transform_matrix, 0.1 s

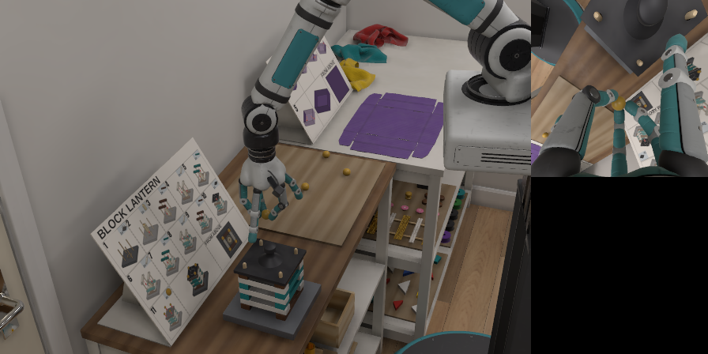R 545 172 177, 0 -1 -100, 93 -37 0, 18, tips 0 -17 147, 97 -32 142, 9 13 147, -11 14 147, -94 -31 143. Base. Camera 230 1394 1074, 21 -82 -54, -98 -22 -5
matrix: 0.373 0.928 0.001 0.545 0.928 -0.373 -0.006 0.172 -0.006 0.003 -1.000 0.177; gripper: 0.018; thumb: 0.000 -0.017 0.147; index: 0.097 -0.032 0.142; middle: 0.009 0.013 0.147; ring: -0.011 0.014 0.147; little: -0.094 -0.031 0.143
base: 0.000 0.000 0.000

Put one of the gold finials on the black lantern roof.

matrix: 0.348 0.938 0.005 0.543 0.938 -0.348 0.000 0.219 0.002 0.005 -1.000 0.172; gripper: 0.003; thumb: 0.000 -0.011 0.144; index: 0.103 -0.033 0.137; middle: 0.006 0.008 0.144; ring: -0.008 0.010 0.145; little: -0.093 -0.031 0.143
